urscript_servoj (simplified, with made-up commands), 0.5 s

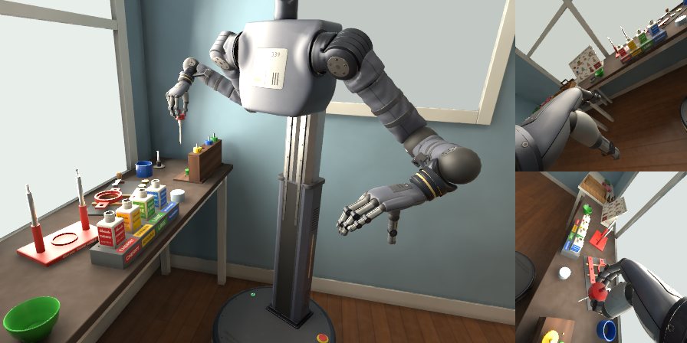R joints -50 13 92 121 94 -100 -55, 70 -514 1114, 0 1 -100, 97 23 0, 30, tips 15 24 124, 24 69 125, 5 69 125, -10 42 56, -22 42 51. L joints -36 33 46 109 96 -81 -72, 290 432 1014, 18 -19 -96, -65 72 -26, 96, tips 15 12 123, 21 -106 124, 4 -106 125, -13 -107 122, -28 -104 102. Torso joints 873. Base. Camera 920 651 1362, -72 -61 -33, -66 75 4
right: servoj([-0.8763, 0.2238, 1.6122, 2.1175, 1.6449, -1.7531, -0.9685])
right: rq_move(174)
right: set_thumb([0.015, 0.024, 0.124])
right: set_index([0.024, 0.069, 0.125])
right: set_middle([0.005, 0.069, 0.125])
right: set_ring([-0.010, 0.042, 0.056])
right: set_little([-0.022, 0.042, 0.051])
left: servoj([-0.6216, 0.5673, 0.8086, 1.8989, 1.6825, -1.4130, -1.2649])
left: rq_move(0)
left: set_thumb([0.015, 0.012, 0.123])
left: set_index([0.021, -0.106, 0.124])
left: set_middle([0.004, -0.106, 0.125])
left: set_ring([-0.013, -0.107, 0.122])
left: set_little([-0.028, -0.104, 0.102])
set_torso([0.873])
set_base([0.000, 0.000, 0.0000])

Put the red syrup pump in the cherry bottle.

right: servoj([-0.7424, 0.5650, 1.2008, 2.1704, 1.6726, -1.7541, -1.0130])
right: rq_move(214)
right: set_thumb([0.016, 0.042, 0.119])
right: set_index([0.023, 0.059, 0.123])
right: set_middle([0.005, 0.059, 0.122])
right: set_ring([-0.011, 0.042, 0.056])
right: set_little([-0.021, 0.041, 0.051])
set_base([0.000, 0.000, 0.0004])
